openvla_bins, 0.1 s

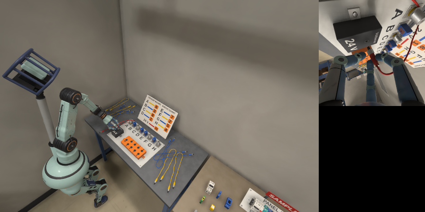R -411 204 1419, 67 66 34, 73 -67 -14, 18, tips 0 -25 147, 14 10 147, -8 0 145. Base. Camera 1191, 7 -77 -64

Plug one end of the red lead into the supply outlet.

126 128 130 128 128 128 5 128 128 128 128 128 128 128 128 128 128 128 128
